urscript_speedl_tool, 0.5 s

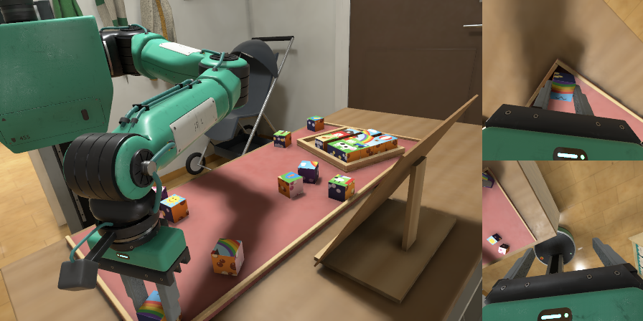R -502 55 372, 0 100 0, -89 0 -46, 110. L -150 340 315, 1 100 1, -92 1 38, 39. Base. Camera 385, -4 41 91, 99 11 0

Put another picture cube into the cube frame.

speedl(in_tool([0.000, -0.001, 0.000, 0.00, 0.00, 0.00]), a=5) # right
rq_move(0) # right
speedl(in_tool([-0.001, 0.001, -0.066, 0.00, 0.00, 0.00]), a=5) # left
rq_move(173) # left
set_base([0.000, 0.000, 0.000])
